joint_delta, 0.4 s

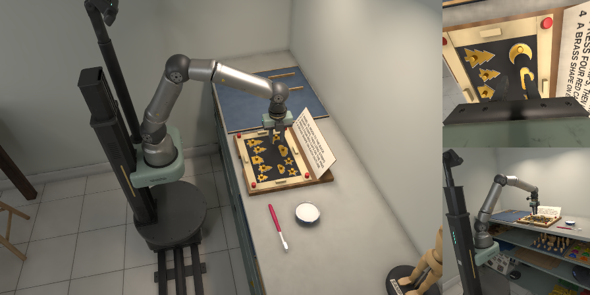R joints 30 24 13 89 -7 68 -103, 538 -195 71, 0 -2 -100, 100 -6 0, 32. Torso joints 280. Base. Camera 232 -1122 1010, 6 70 -71, 98 -16 -8

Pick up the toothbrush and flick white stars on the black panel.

R576514477476488496391500 B500500500
